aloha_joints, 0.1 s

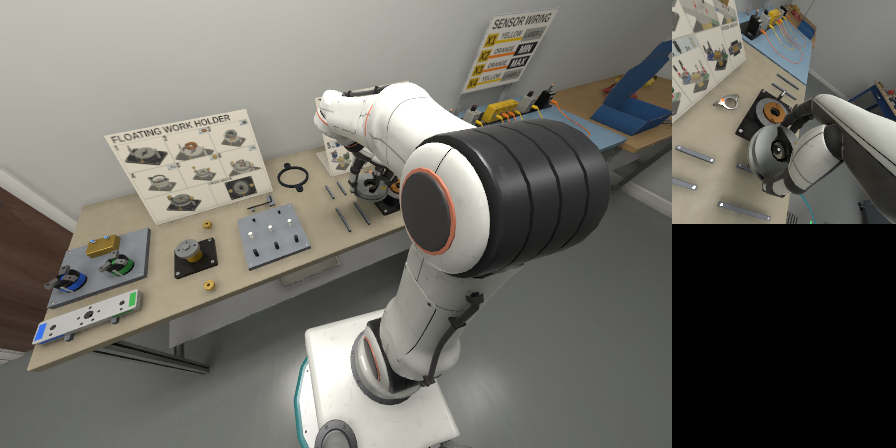R joints -2 1 112 -63 83 78, 533 -114 980, 1 1 -100, 9 -100 -1, 101, tips 21 4 177, 34 126 178, 9 126 178, -14 60 80, -31 59 72. Torso joints 418. Base. Camera 14 138 1478, 60 -15 -78, -24 -97 0
[-0.032, 0.010, 1.950, -1.100, 1.446, 1.362, 0.74, 0.021, 0.004, 0.177, 0.034, 0.126, 0.178, 0.009, 0.126, 0.178, -0.014, 0.060, 0.080, -0.031, 0.059, 0.072, 0.418, 0.000, 0.000, 0.000]

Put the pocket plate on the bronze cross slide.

[0.037, 0.104, 1.842, -1.127, 1.537, 1.392, 0.63, 0.023, 0.041, 0.175, 0.033, 0.108, 0.178, 0.008, 0.108, 0.176, -0.014, 0.061, 0.079, -0.030, 0.059, 0.072, 0.418, 0.000, 0.000, 0.000]
